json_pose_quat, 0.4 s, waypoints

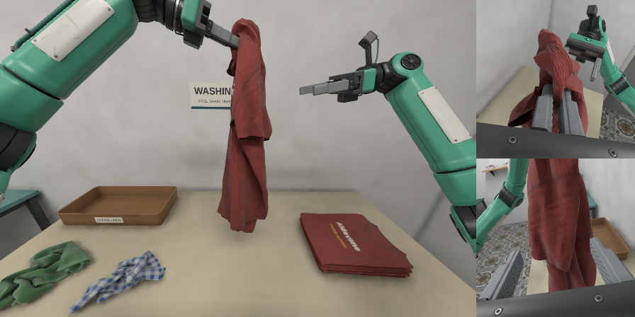R 598 -189 1442, 1 98 -18, 100 -1 1, 80. L 608 5 1545, 25 -91 -34, -96 -26 -1, 8. Base. Head 0 22. Camera 149 -1 1434, 93 0 -38, 0 -100 0
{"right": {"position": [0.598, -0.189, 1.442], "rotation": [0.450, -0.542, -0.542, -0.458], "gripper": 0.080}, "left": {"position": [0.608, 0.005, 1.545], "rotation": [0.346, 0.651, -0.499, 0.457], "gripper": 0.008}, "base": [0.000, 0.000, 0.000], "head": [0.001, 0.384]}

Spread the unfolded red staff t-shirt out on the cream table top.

{"right": {"position": [0.578, -0.184, 1.447], "rotation": [0.471, -0.517, -0.566, -0.436]}, "left": {"position": [0.583, 0.005, 1.545], "rotation": [0.402, 0.583, -0.574, 0.411], "gripper": 0.005}}
